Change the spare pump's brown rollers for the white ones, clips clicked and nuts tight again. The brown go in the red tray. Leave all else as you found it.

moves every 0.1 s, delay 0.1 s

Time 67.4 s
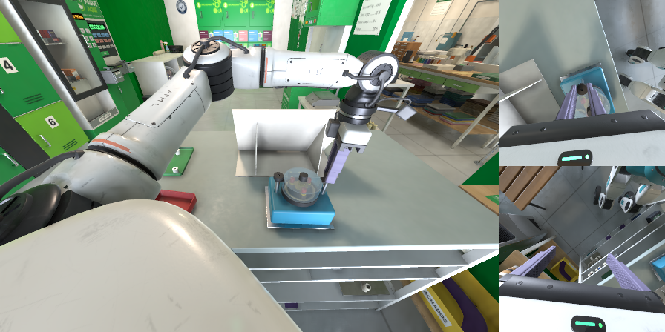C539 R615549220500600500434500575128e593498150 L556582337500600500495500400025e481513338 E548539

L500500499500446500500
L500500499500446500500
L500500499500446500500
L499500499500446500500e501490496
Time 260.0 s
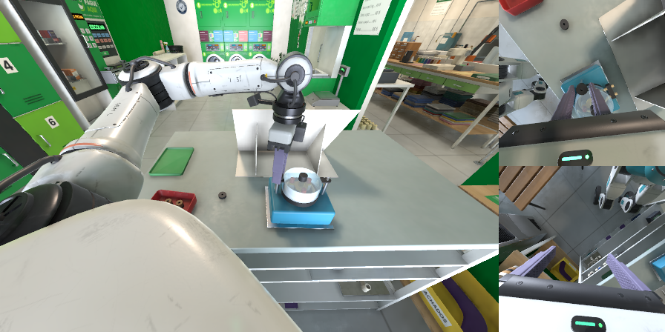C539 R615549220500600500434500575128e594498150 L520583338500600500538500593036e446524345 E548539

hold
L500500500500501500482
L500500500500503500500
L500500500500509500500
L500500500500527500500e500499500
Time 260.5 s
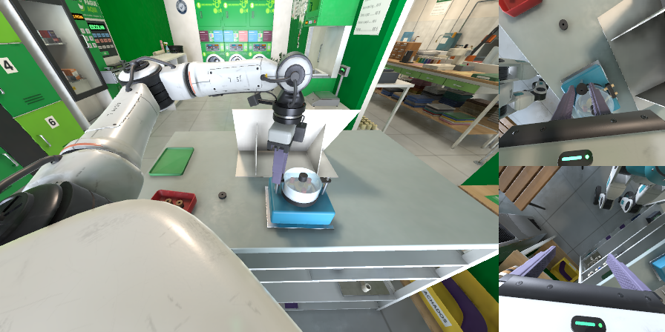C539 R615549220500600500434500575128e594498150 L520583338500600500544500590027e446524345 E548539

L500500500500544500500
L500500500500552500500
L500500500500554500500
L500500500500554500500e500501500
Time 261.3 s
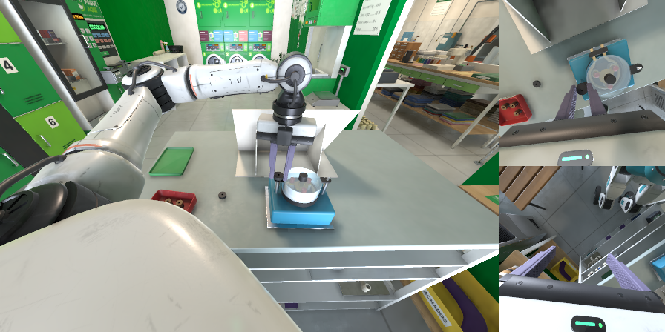C539 R615549220500600500434500575128e594498150 L520583338500600500590500457026e446526346 E548539

L500500500500554500500e500500500
L500500500500554500500
L500500500500554500500
L500500500500554500500
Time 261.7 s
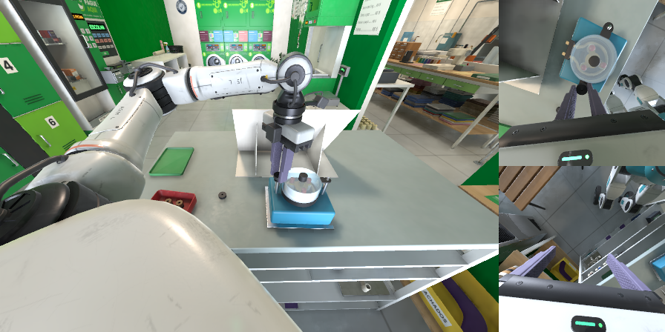C539 R615549220500600500434500575128e594498150 L520583338500600500530500405026e447527346 E548539

L500500500500554500500
L500500500500554500500e500500500
L500500500500554500500
L500500500500554500500
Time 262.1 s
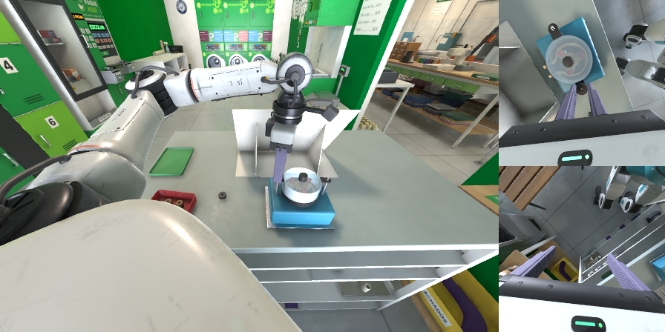C539 R615549220500600500434500575128e594498150 L520583338500600500450500413026e447528346 E548539

L500500500500554500500
L500500500500554500500
L500500500500554500500e500501500
L500500500500554500500
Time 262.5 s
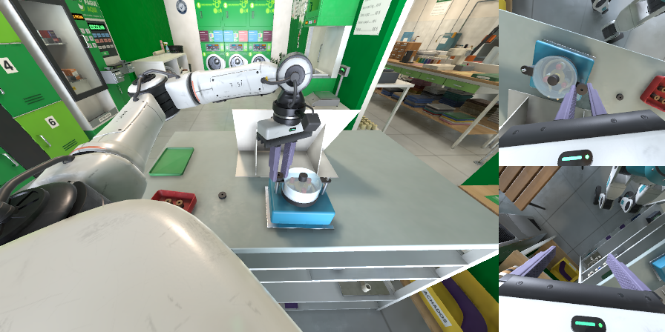C539 R615549220500600500434500575128e594498150 L520583338500600500402500478026e447529346 E548539

L500500500500554500500
L500500500500554500500
L500500500500554500500e500500500
L500500500500554500500
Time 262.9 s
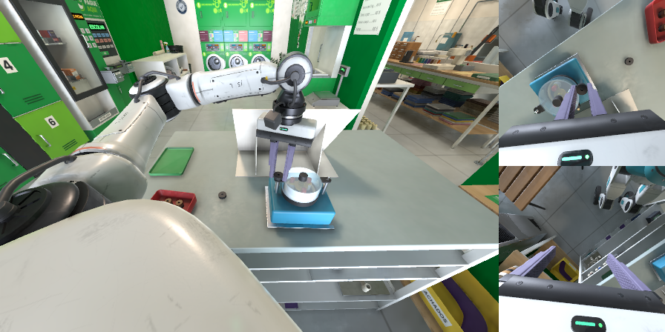C539 R615549220500600500434500575128e593498150 L520583338500600500418500557026e447530346 E548539

L500500500500555500500
L500500500500555500500
L500500500500550500510
L500500500500528500500
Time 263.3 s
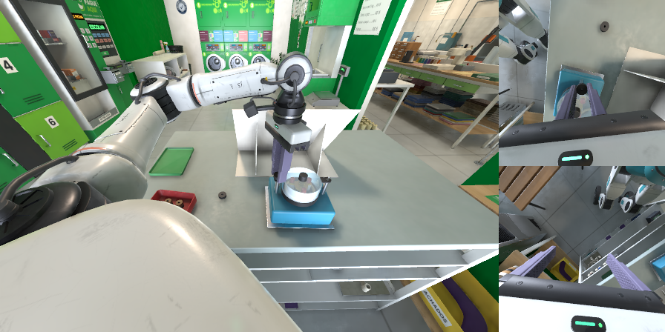C539 R615549220500600500434500575128e593498150 L520583338500600500484500599026e448532347 E548539

L500500500500502500500
L500500500500475500500e499494499
L500500500500455500500
L500500500500447500500
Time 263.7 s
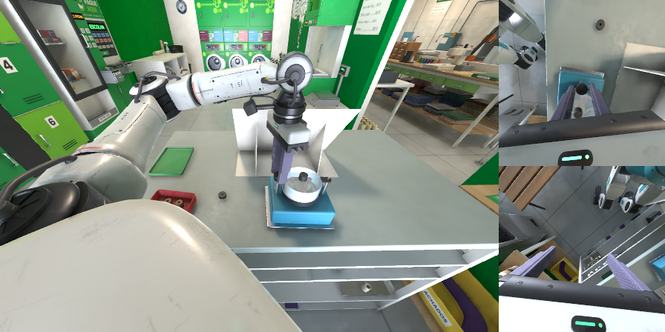C539 R615549220500600500434500575128e593498150 L520582338500600500456500590036e447530346 E548539

L500500500500446500500
L500500500500446500500
L500500500500446500500
L500500500500446500500e498497500
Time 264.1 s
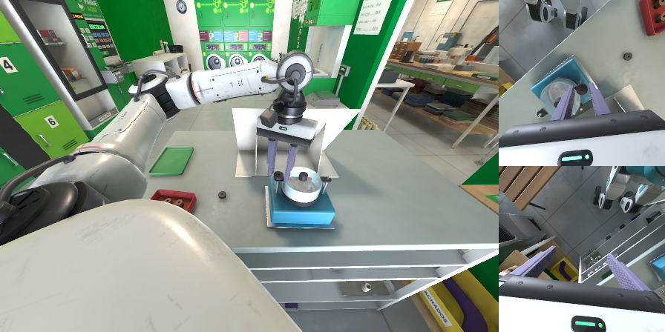C539 R615549220500600500434500575128e593498150 L520582338500600500404499528036e448530346 E548539

L500500500500446499500
L500500500500446499500
L500501500499446500500e499495499
L500500500499446500500
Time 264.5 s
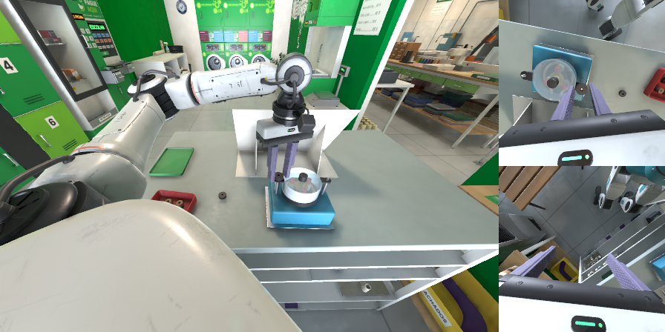C539 R615550220500600500434500575128e594498150 L520583338500600500414500449036e447529346 E548539

L500499500500446500500
L500500500500446500500
L500500500500446500500
L500500500500446500500
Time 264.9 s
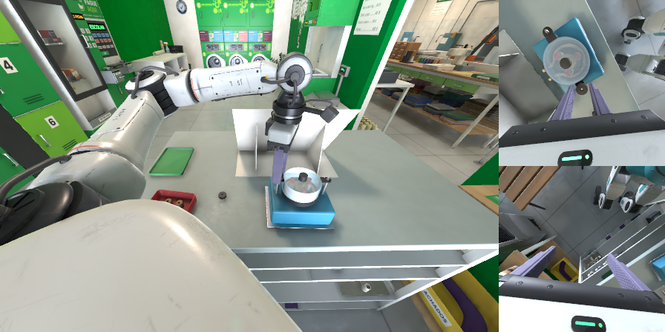C539 R615549220500600500434500575128e593498150 L520583338500600500480500402036e447528346 E548539

L500500500500446500500e499495499
L500500500500446500500
L500500500500446500500
L500500500500446500500
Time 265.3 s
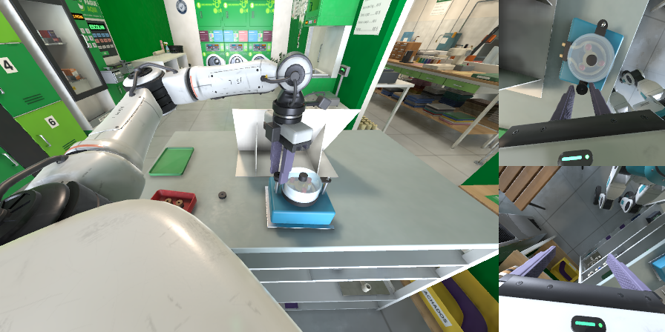C539 R615549220500600500434500575128e593498150 L520583338500600500558500419036e446527346 E548539

L500500500500446500500
L500500500500446500500e500495499
L500500500500446500500
L500500500500446500500
